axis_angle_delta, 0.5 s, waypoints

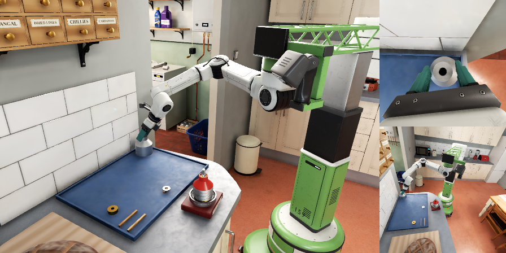R 713 -488 105, 36 -41 -84, -75 -66 0, 60. Base. Camera 1120 692 689, -46 -79 -40, -87 50 1

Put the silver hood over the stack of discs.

position: 0.0 0.0 0.0; gripper: 3.4
base: 0.0 0.0 0.0
